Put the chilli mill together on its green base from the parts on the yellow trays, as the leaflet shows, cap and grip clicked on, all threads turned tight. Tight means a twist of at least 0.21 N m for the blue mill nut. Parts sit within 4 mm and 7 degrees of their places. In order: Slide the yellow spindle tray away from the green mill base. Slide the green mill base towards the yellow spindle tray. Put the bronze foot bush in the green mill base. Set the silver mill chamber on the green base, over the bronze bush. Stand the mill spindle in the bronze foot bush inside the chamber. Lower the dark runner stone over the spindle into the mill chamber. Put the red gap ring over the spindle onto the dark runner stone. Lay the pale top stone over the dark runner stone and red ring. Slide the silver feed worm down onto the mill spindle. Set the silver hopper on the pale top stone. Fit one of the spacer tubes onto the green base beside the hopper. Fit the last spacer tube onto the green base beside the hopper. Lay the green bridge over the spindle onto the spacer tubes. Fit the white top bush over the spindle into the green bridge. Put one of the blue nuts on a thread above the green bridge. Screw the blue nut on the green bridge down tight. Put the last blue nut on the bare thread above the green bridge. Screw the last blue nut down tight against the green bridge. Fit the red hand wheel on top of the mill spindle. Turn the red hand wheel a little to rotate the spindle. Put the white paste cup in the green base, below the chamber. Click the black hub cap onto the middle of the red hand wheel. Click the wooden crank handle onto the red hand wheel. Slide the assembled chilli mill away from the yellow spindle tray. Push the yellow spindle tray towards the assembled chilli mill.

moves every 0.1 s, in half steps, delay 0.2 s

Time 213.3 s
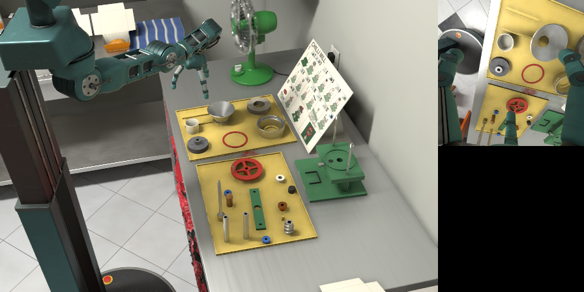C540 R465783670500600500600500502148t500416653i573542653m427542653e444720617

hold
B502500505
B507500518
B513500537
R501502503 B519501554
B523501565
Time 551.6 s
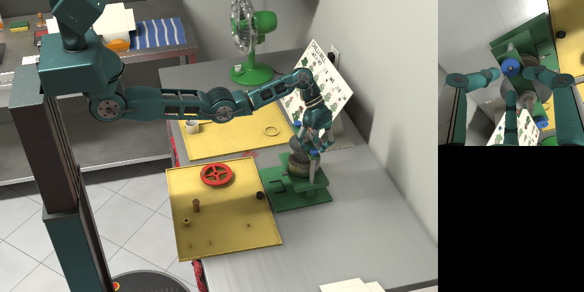C540 R566784577501600500426501567040t500471652i524514652m475514653e490744571

R506500470t500504499
R542496486
R558500490
R550502496m503498499
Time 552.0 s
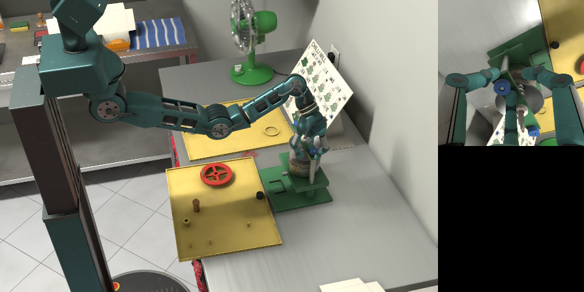C540 R564784569500600500426500567041t500472652i524514652m474515653e491744567

R520500518
R494498542
R480496560
R478498556
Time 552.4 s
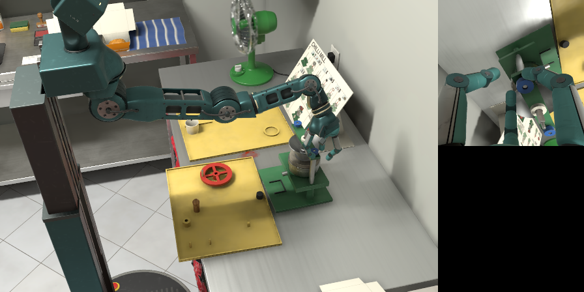C540 R572785570499600500426500568041t500472652i526515653m476514653e494734569

R474500520i495497498
R466504476i498499499
R460502452
R468502448
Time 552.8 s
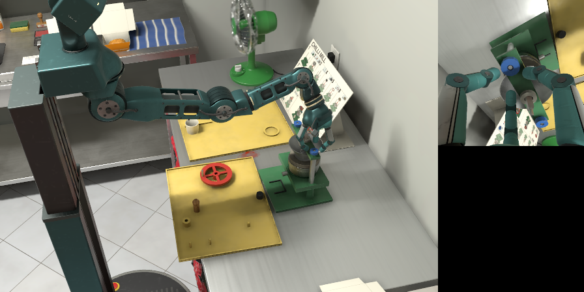C540 R566784577501600500426501567040t500472652i524514652m476514653e490744571

R502500466
R538496484
R558498490
R550502494
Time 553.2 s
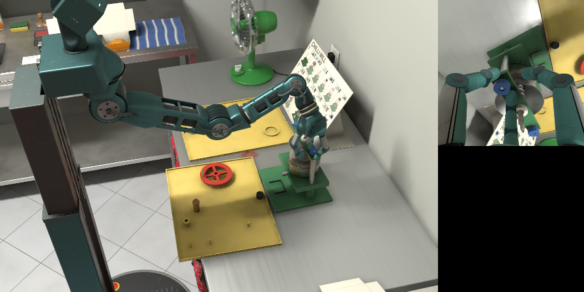C540 R564784569500600501426500567041t500472652i524514652m474515653e491745567

R510502512
R474498526
R470498524
hold
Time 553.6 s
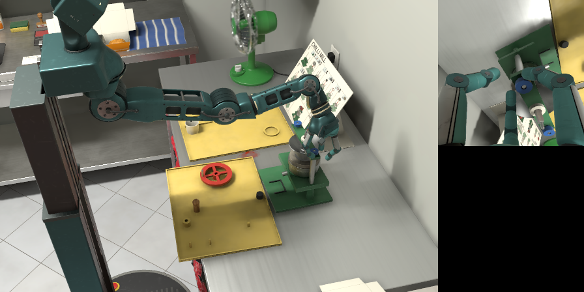C540 R570785570500600500426500567039t500472652i524514652m476514653e492740569

hold
hold
hold
hold
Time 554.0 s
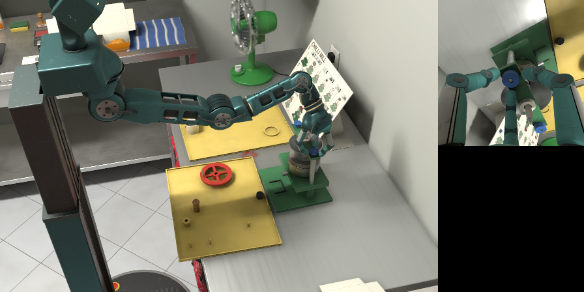C540 R567784573500600500426500567039t500472652i524514652m476514653e492742569

R500498500
hold
R502500500
hold
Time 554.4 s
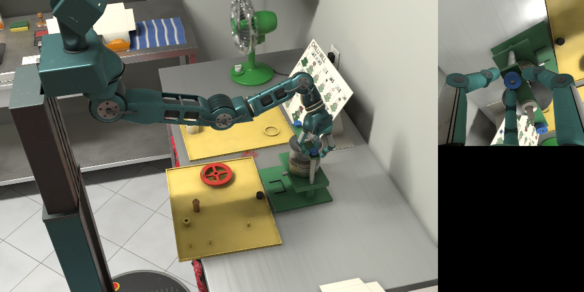C540 R567784572500600500426500567039t500472652i524514652m476514653e492741569

hold
R498500498m501499500
R494500498500494502500t500502500i498499500m504498499
R494502498500462502500t500510496i488493495m514492494
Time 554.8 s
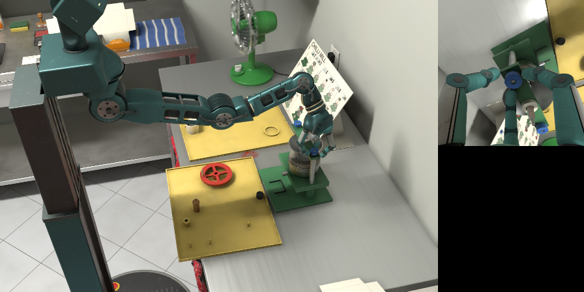C540 R568784572500600500426500567039t500472652i524514652m476514653e492741569

R498502498500428500500t500501500i499499500m502499499
R500502498500410500500t500508497i489494495m511494495
R500498498500412500500t500496502i504503503m494504503
R500498498500442498500m493504503
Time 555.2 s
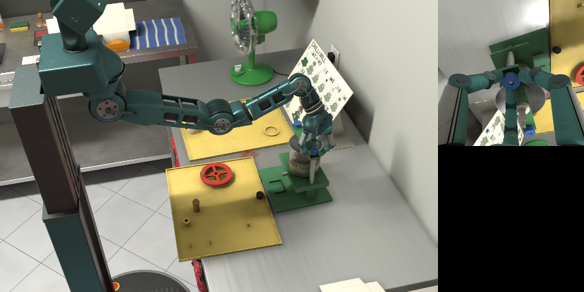C540 R567785572499600500408500540027t500477651i519511650m482510650e490749565

R500498498500476498500t500495502i506503503m492505503
R500500500t500498501i502501501m496502501
Rt500502501i497498500m503498500
Rt500504500i495497499m505497499
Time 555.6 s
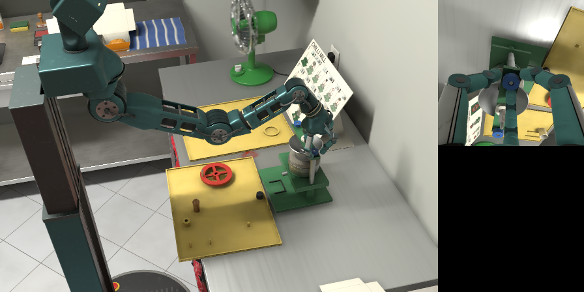C540 R567784572500600499400500506036t500474652i523513653m476514653e489751563

Rt500505500i495497500m505497500
Rt500506500i495497500m505497500
Rt500505500i496498500m504497500
Rt500505500i495497500m501500500
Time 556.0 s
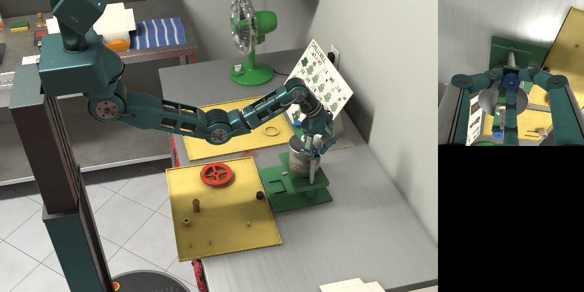C540 R567784572500600499400500506027t500478652i518510653m480511653e489751563

Rt500506497i492495496m509495496
Rt500516491i479488487m522487487
Rt500520488i474485481m527484482
Ri475486482m526485483
R500498500500506500500t500518490i475486483m525486484
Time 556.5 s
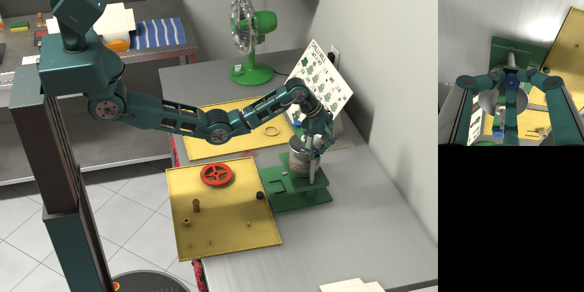C540 R567785572500600499400500507021t500482652i516509653m482510652e489751563

R498498500500536500500
R498498500502570500500
R500498500500590500500
R500498500500592500500t500521488i472484480m528484481
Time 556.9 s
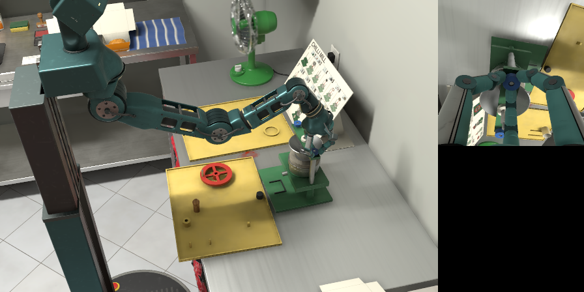C540 R567785572500600500403500523020t500482652i516509652m483510652e489749565

R500498500498578500500t500523487i469482477m531483478
R500498500498564500500t500526485i466481474m533481475
R500498500500556500500t500524486i468481475m532482477
R500498500500542498500t500512494i483490490m516491491
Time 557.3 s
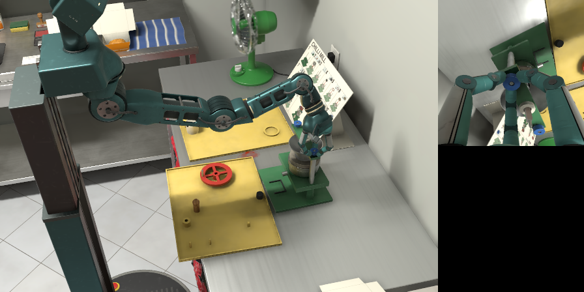C540 R567785572499600500432499573020t500483651i516509652m483510652e493738570

R500498500500520500500t500499500i499500500m500500501
R500498502500506500500t500499500i501500500m499501500
Rt500499500i501501500m499501500
Rt500499499i501501499m499501499
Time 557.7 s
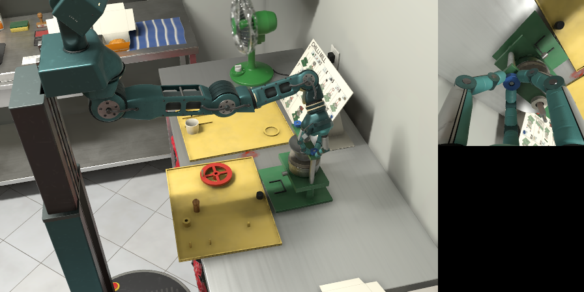C540 R567784572499600500451499587023t500481652i517510653m482510653e495729571

R500500500t500497499i502501499m498501499
Rt500494500i504502500m496502500
Rt500495501i504502500m497502500
hold
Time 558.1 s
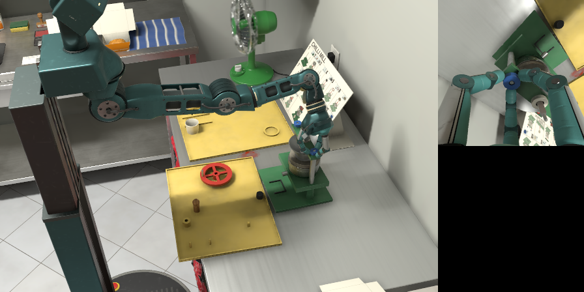C540 R567784572500600500452500588028t500478651i519511652m480511652e495729571

hold
R500500500500484500500
R500500500500462500500
R498500500500446500500
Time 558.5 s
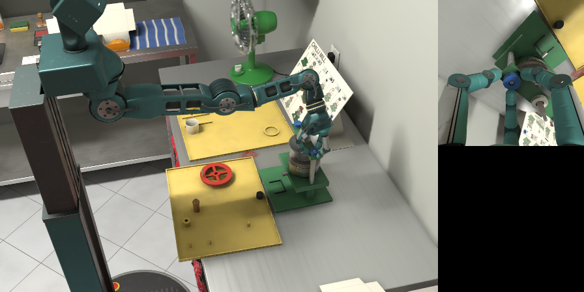C540 R567784572500600500451500587035t500474652i523513652m478513652e494731571

R500500500500434500500
R500500500500420500500
R500500498500410500500
R500500498500406500500
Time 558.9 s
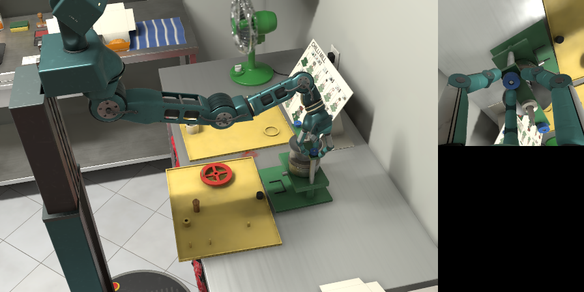C540 R567784572499600500420499560035t500474652i523513652m478513652e491745568

R500500498500426500500
R502500498500462498500
hold
hold
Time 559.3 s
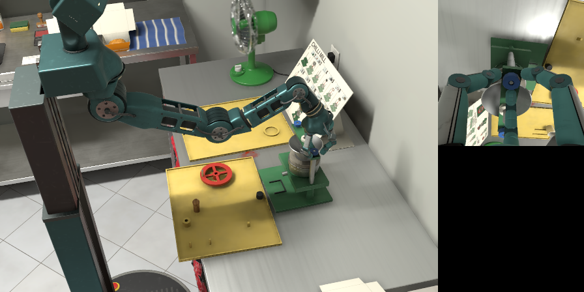C540 R567784572500600499400500508035t500474652i523513652m478513652e489751563

Rt500504500i496498500m504498500
hold
Rt500504500i496498500
Rt500504500i496498500m504498500
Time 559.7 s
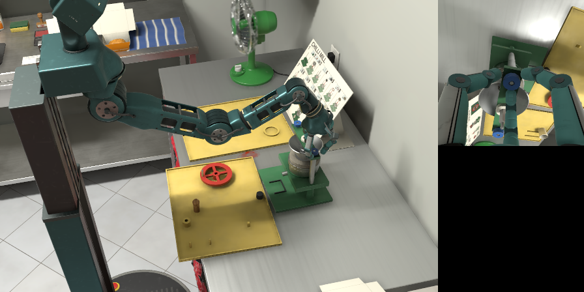C540 R567784572500600499400500506032t500476652i521512652m479512652e489751563

Rt500504500i496498500m499500500
Rt500504500i496497500
Rt500502500i500500499
R500500500t500509496i486492493m514492494
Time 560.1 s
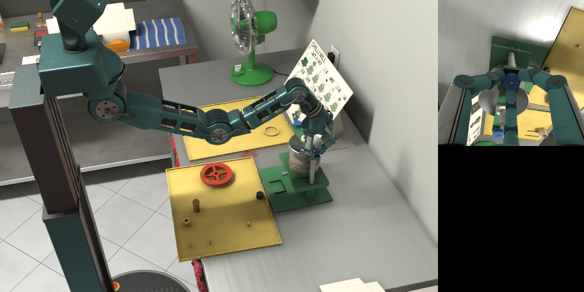C540 R567784572500600500400500507025t500481652i518511653m481511653e489751563

Rt500517490i476486485m525486486
Rt500516491i478487486m523487487
R500498500500520500500t500518490i476486484m524486485
R500498500500554500500
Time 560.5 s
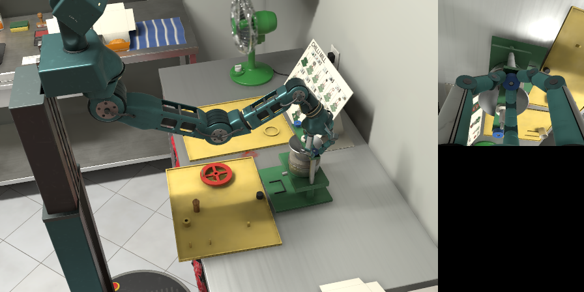C540 R567785572500600500400500507021t500483651i516509652m482510652e489751563

R500498500500582500500
R500498500500592500500i477486485
R500498500500586500500t500520489i475485483m525485484
R500498500500572500500t500522487i472483480m528484481
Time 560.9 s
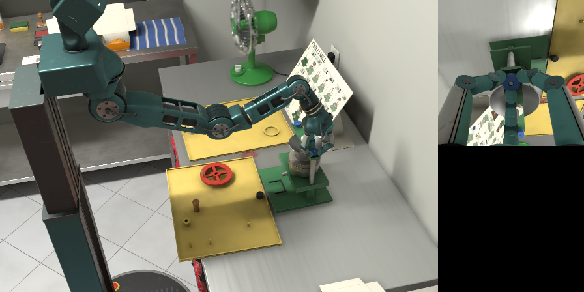C540 R567785572499600500415499553021t500483651i516509652m483510652e490746567

R500498500500560500500t500525485i469482477m531482478
R502498500498550500500t500519490i476486485m524486486
R502498500498530500500t500505498i493496497m507496497
R500498500500512500500t500499500i501500500m499500500
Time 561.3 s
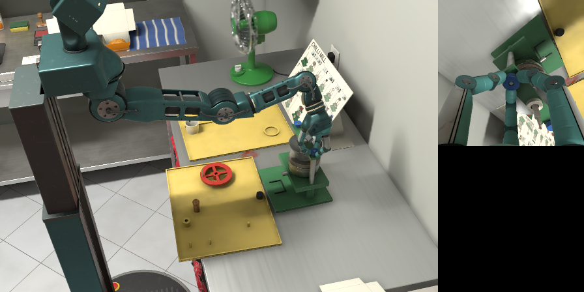C540 R567785572499600500447499585020t500483651i516509652m483510651e494732570

Rt500498500m499501500
Rt500498500i501501500m499501500
Rt500498500i501501500m498501500
Rt500497499i502501499m497502499
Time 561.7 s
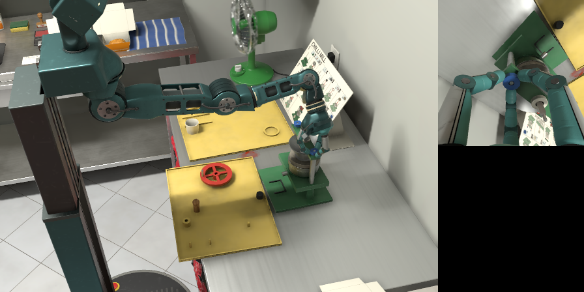C540 R567784572499600500452499588026t500480652i519511652m480511652e495729571

Rt500498500i502501499
R500500500t500498500m499500500
Rt500498501i502501501
R500500500500494500500t500497501m500500501
R500500502500474500500
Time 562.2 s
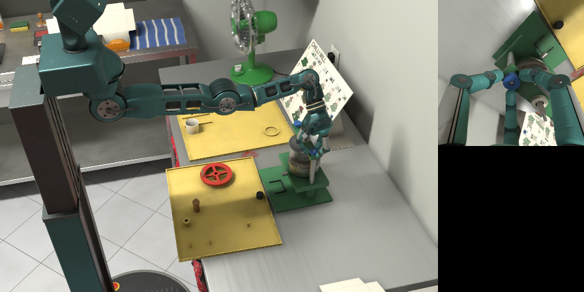C540 R567784572499600500451500587031t500477652i521512652m478513652e495729571

R500502500500452500500
R500500500500440500500
R500500498500428500500
R500500498500414500500
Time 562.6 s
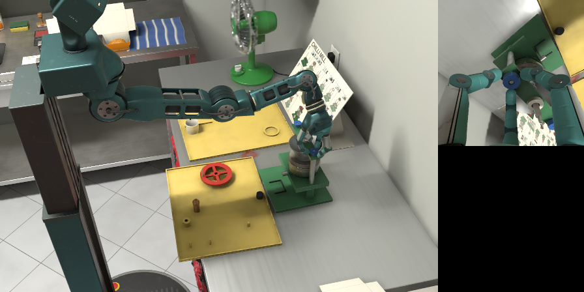C540 R567784572499600500433500574034t500475652i522513653m478513652e492740569

R498502498500408500500
R500500500500412500500
R500500498500444500500
R500500498502478500500
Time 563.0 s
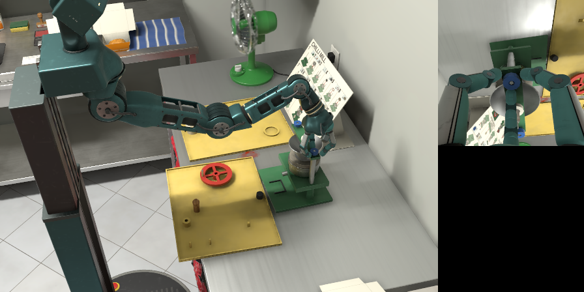C540 R567784572499600499403500523034t500475652i522513653m478513652e489750564

R500500500502496500500
Rt500503500i497498500m502499500
Rt500505500i495497500m504498500
Rt500505500m504498500
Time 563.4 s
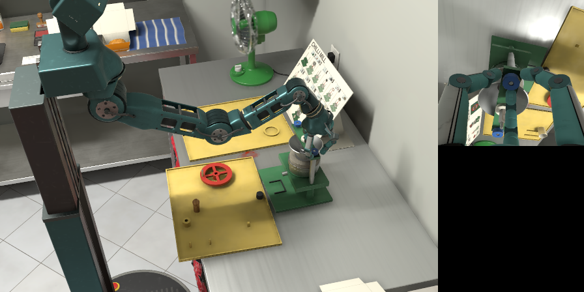C540 R567784572500600500400500506034t500475653i522513653m478513652e489751563

Rt500505500i495497500m504498500
Rt500505500i499500500m504498500
Rt500505500m501500500
Rt500510495i486492492m513492493
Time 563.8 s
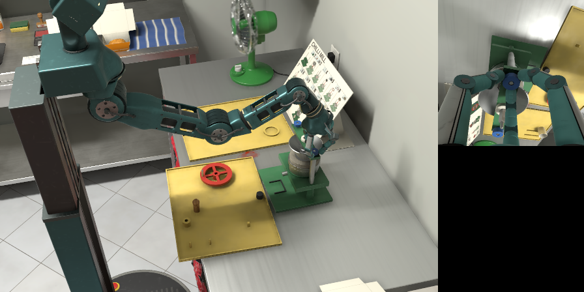C540 R567784572500600500400500506024t500480653i518510653m481511653e489751563

Rt500517490i475485484m523487485
R498500500500506500500t500519488i473484482m526485483
R498498500500536500500t500518490i475486484m525486484
R498498502500572500500m525486484
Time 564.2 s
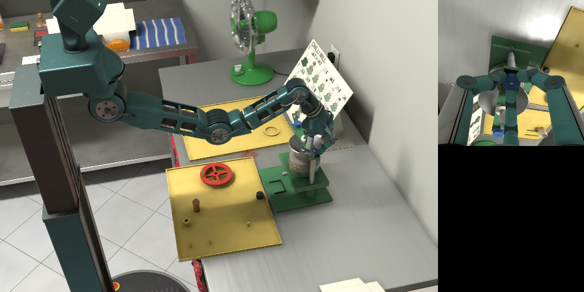C540 R567785572500600500400500508020t500483652i516509652m483510652e489751563

R498498502500590500500t500519490i474485483m527485483
R500498502498590500500
R500498502498578500500t500522488i471484480m530483480
R500498502498566498500t500524486i468482477m532482476
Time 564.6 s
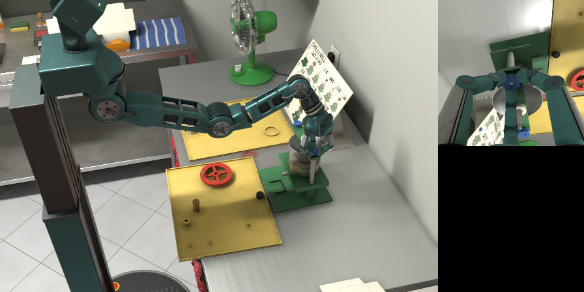C540 R567785571499600501419499559020t500483651i516509652m483510652e491744568

R502498502500558498500t500525485i467481475m534481475
R502498502500542500500
R502496502500520500500i467482475
hold
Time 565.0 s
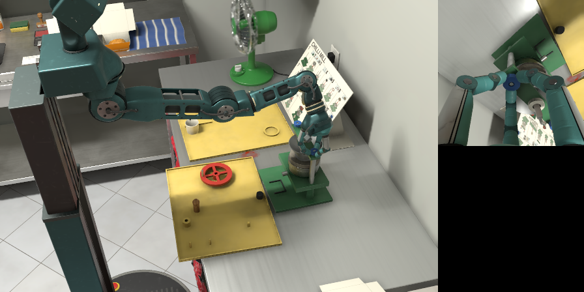C540 R567785571500600500449500586019t500484651i516509652m483510652e494731570

hold
Rt500518490i475487484m525486484
Rt500505498i492496497m508495497
Rt500499500i501500500m499500500
R502498502t500499500
Rt500499499i501500499m499501499
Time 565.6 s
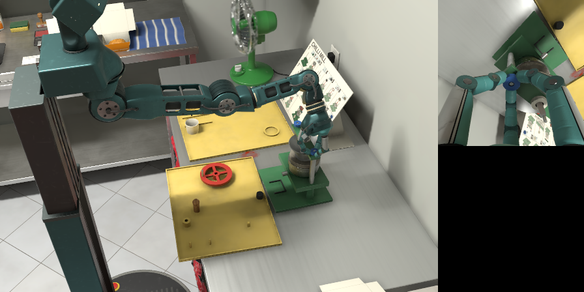C540 R567785571500600500452500587021t500483652i517510652m482510652e495730571

Rt500498499i501500499m498501499
Rt500495500i503502499m496502500
Rt500494501i504502500
Ri504502500m498501501
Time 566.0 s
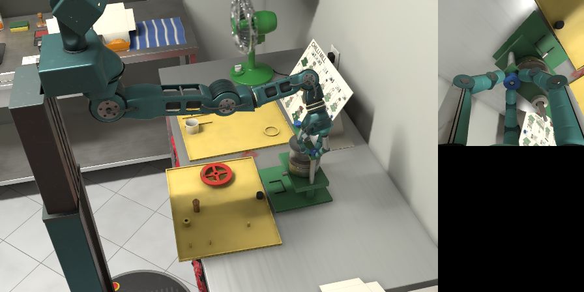C540 R567784572500600500451500587028t500479651i520511652m480512652e495730571

Ri502501501
R500500500500494500500
R500500500500474500500
R500500500500454500500
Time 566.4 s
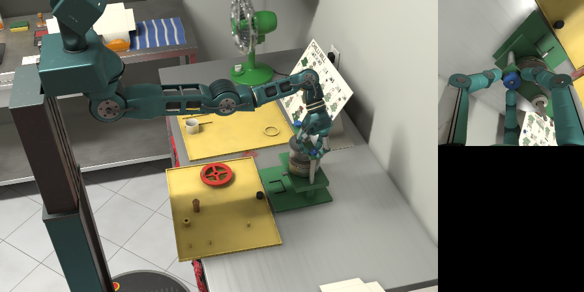C540 R567784572500600500450500587035t500475652i523513653m477513653e494730571

R498502498500440500500
R498500500500426500500
R498500498500414500500
R500500498500408500500
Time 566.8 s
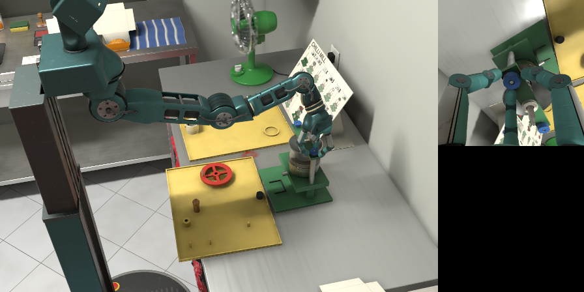C540 R567784572500600500420500560035t500475652i523513653m478513653e491744568

R500500498500412500500
R502500498500444500500
R502500500500478500500
R500500500
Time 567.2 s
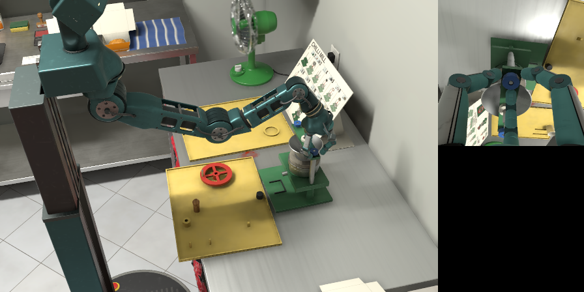C540 R567784572500600500400500508035t500475652i523513653m478513653e489751563

Rt500502500i497498500m503498500
Rt500505500i495497500m505497500
Ri495497500
Rt500505500i495497500m505497500
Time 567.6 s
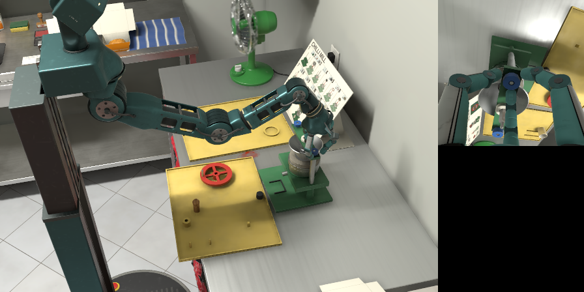C540 R567784572500600500400500506030t500477652i521512653m480512653e489751563

Rt500505500i495497499m502499499
Rt500499500i495497499m501500499
Rt500506498i492495496m509495496
Rt500516492i480488488m522487488
R500500500500506500500t500521489i475486483m527484483
R500500500500536500500
